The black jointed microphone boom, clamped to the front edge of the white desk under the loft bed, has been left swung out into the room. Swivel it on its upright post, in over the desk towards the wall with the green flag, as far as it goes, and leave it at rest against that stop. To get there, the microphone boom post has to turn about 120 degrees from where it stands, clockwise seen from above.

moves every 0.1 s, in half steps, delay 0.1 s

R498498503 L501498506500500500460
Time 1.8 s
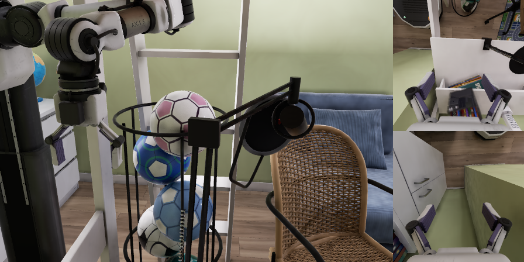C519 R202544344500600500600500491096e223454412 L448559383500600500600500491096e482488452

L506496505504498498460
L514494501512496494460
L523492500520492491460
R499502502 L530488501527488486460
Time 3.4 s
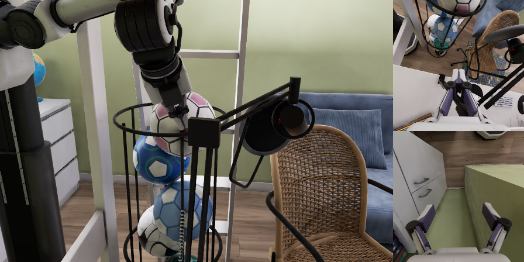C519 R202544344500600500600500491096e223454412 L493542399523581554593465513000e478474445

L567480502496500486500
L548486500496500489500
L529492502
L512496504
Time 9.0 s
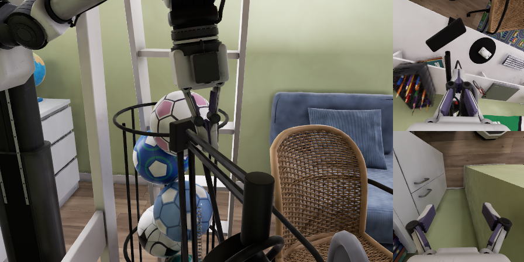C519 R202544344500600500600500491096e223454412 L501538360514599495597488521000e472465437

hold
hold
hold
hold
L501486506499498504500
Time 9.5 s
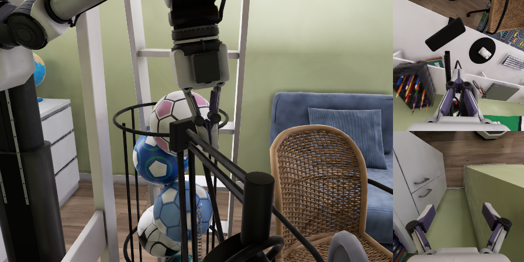C519 R202544344500600500600500491096e223454412 L502538360514599495597488521000e472465437

L507474508498494506500
L514460511498492506500
L516448515499492507500
L515442517499492507500
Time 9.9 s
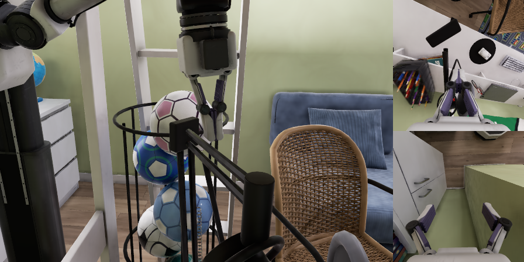C519 R202544344500600500600500491096e223454412 L504533361510599494596492525000e472465438

L512444514499492507500
L505462509
hold
L496496505
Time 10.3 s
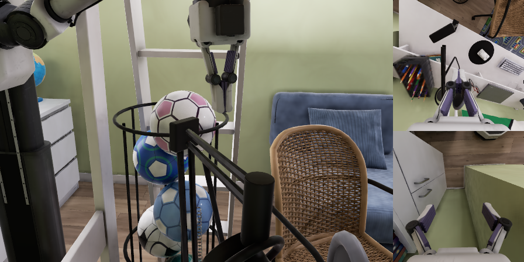C519 R202544344500600500600500491096e223454412 L506524363506600494596496529000e471462439

hold
hold
L485498516506500502540
L468498528513500506540
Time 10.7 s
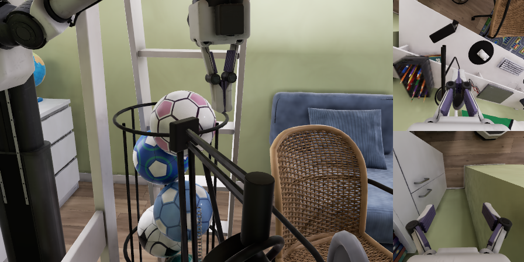C519 R202544344500600500600500491096e223454412 L506524363506600495596495529000e471462439

L448500543522502510540
L433500552528502512540
L423502561533500513540
L418504565536498513540
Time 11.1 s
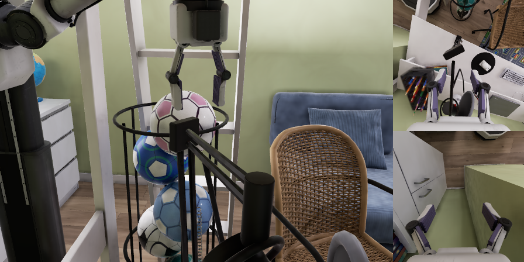C519 R202544344500600500600500491096e223454412 L496525371500599510596497528057e471461440

L416506566535496510530
L415508568537496509500
L412508568535494507500
L413510567533494506500
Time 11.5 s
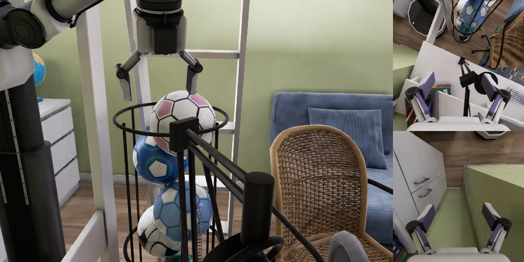C519 R202544344500600500600500491096e223454412 L480526383494594533596495529096e472461443

L413510567532494502500
L415512565530492501500
L423512558527492501500
L438510548523494500500
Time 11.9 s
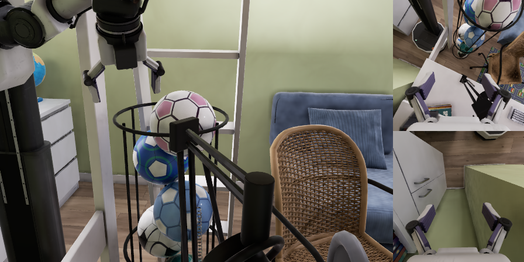C519 R202544344500600500600500491096e223454412 L463529395492586551594489532096e473462444

L454506538518494499500
L469504526511496499500
L482502516
hold
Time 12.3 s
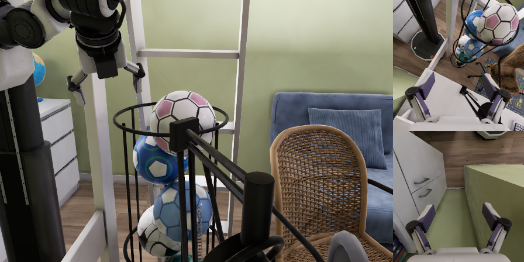C519 R202544344500600500600500491096e223454412 L455531401492580559593485533096e472461443

hold
hold
hold
L498498503
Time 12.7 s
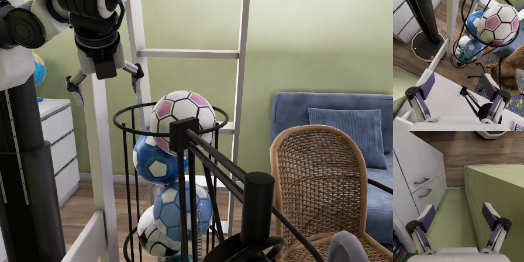C519 R202544344500600500600500491096e223454412 L455531402492580559593485534096e472462444

hold
hold
hold
hold
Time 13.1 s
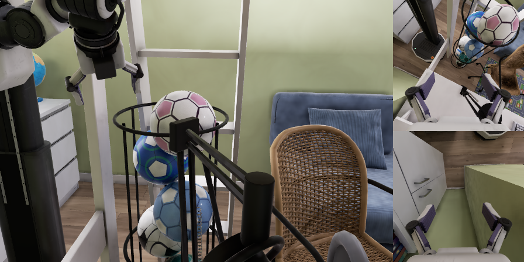C519 R202544344500600500600500491096e223454412 L455531402491580559593485534096e472461443

hold
hold
hold
hold
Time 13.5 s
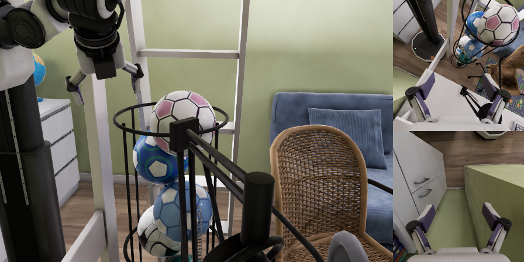C519 R202544344500600500600500491096e223454412 L455531402491580559593485534096e472461444

done
